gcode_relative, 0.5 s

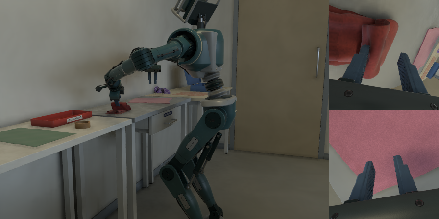R 463 -302 915, 0 1 -100, 100 0 0, 30. L 431 226 846, 28 -70 -65, 22 -62 76, 44. Base. Camera -451 1660 1048, 38 -91 -15, -92 -39 0

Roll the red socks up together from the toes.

T2 G91 G1 X-3.1 Y-25.0 Z24.9 A33.4 B7.0 C-10.0 S52.3
